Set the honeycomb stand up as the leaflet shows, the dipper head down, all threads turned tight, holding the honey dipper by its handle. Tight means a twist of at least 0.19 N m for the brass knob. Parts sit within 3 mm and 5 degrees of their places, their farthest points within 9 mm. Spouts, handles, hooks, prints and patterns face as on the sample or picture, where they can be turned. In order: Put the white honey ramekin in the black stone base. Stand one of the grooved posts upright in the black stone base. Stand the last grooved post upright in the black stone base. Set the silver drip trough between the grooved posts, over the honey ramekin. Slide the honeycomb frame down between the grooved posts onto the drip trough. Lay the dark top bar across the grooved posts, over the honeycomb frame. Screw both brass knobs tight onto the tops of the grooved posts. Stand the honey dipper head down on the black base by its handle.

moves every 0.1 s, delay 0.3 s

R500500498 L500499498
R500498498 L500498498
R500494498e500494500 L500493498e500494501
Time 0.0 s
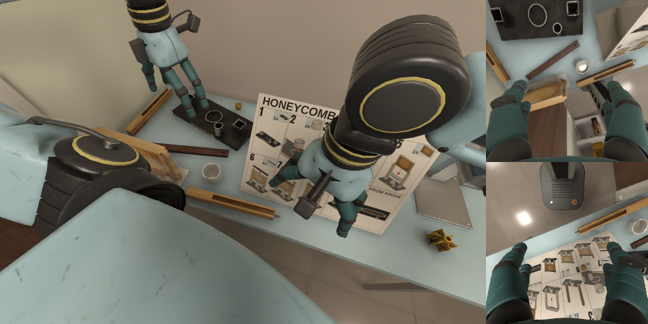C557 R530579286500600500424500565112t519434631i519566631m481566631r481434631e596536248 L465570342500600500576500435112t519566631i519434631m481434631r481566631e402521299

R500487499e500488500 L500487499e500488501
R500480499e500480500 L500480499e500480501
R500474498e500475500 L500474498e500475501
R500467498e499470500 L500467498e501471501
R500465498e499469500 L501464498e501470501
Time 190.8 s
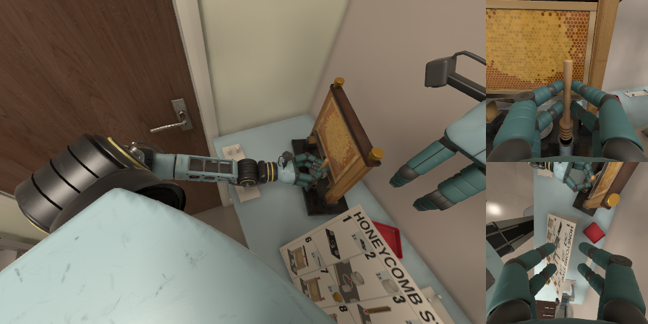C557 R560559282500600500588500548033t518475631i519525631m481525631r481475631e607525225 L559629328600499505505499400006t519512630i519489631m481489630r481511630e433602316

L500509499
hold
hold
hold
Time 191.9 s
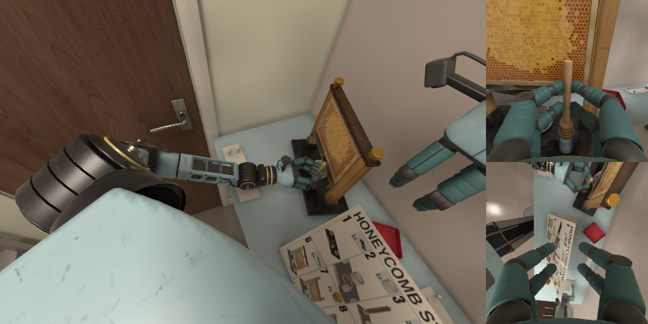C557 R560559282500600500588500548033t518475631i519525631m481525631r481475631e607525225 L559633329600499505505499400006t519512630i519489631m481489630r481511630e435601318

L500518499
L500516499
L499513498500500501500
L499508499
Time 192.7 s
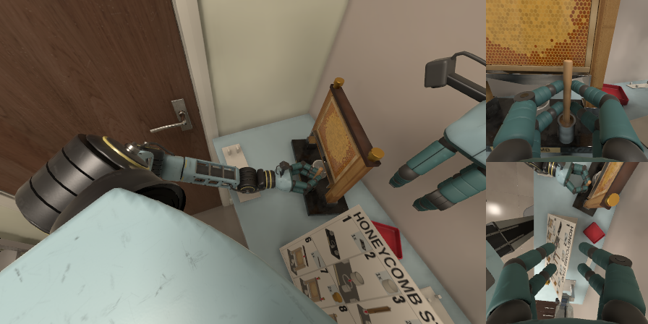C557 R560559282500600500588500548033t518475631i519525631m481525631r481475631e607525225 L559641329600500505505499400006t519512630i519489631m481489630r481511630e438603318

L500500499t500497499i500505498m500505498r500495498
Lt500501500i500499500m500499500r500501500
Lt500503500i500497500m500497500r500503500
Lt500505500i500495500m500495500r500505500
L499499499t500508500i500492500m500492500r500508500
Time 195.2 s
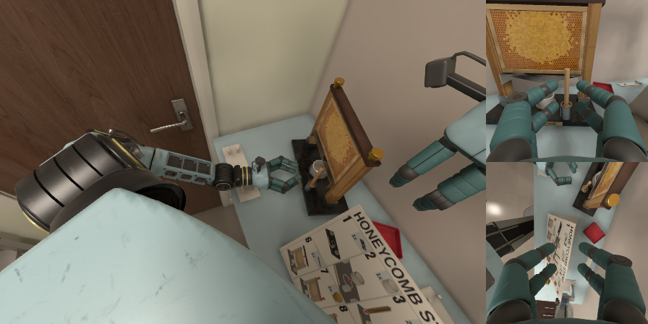C557 R560559282500600500588500548033t518475631i519525631m481525631r481475631e607525225 L540633328600500505505498400025t519521631i519480631m481479631r481520631e422592318

hold
hold
hold
hold
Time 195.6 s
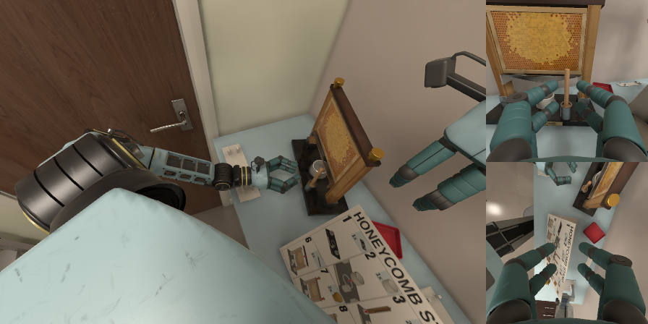C557 R560559282500600500588500548033t518475631i519525631m481525631r481475631e607525225 L540633328600500505505498400025t519521631i519480631m481479631r481520631e421592318

hold
hold
hold
hold
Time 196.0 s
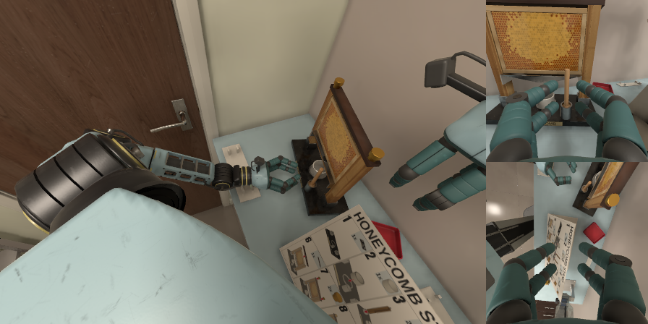C557 R560559282500600500588500548033t518475631i519525631m481525631r481475631e607525225 L540633328600500505505498400025t519521631i519480631m481479631r481520631e421592318

done
